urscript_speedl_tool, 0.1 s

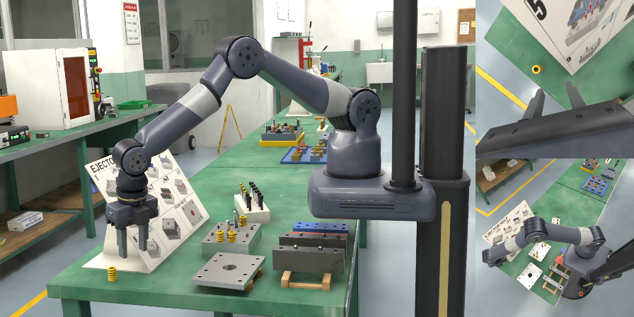R -264 451 1176, -9 99 11, 71 -1 70, 44. Base. Camera 531, -1 21 98, 100 5 0

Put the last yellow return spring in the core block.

speedl(in_tool([0.046, -0.044, 0.015, -0.10, 0.01, 0.73]), a=5)
rq_move(153)
set_base([0.000, 0.000, 0.00])
